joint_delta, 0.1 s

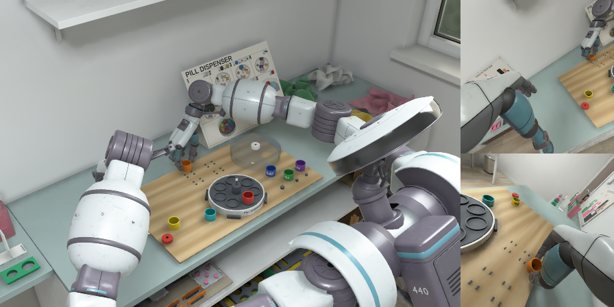R joints 118 20 -78 55 111 -77 -66, 909 -14 40, 0 0 -100, -12 99 0, 18, tips 21 30 153, 23 83 155, 8 55 93. L joints 125 81 -59 125 81 -88 43, 613 383 288, 0 0 -100, -100 0 0, 119, tips 22 14 152, 30 -130 154, 6 -130 154. Torso joints 276. Base. Camera -297 808 1147, 61 -52 -59, -65 -76 0

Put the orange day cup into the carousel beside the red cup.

R500500500500500500500485t500506498i501493498m500499497 B500500500
